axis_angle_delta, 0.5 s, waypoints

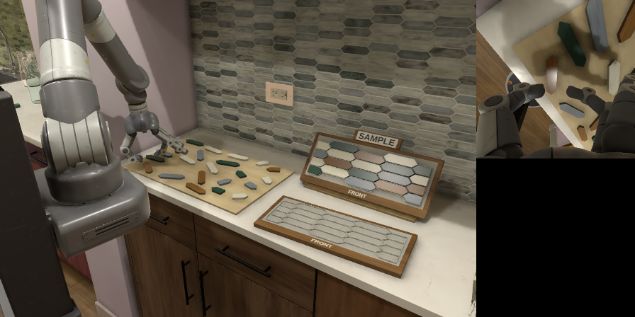R 375 381 48, 5 -2 -100, 95 -31 6, 37, tips 0 -31 158, 30 123 159, 0 29 160, -30 123 159. Base. Camera -142 -779 620, 56 71 -43, 78 -63 -3

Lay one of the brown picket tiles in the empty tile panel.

position: -0.4 0.5 -4.2; rotation: 0.06 0.17 -0.98 0.8; gripper: 3.6; thumb: 0.0 0.0 0.0; index: 0.0 0.3 -0.3; middle: 0.0 0.0 0.0; ring: 0.0 0.3 -0.3
base: 0.0 0.0 0.0
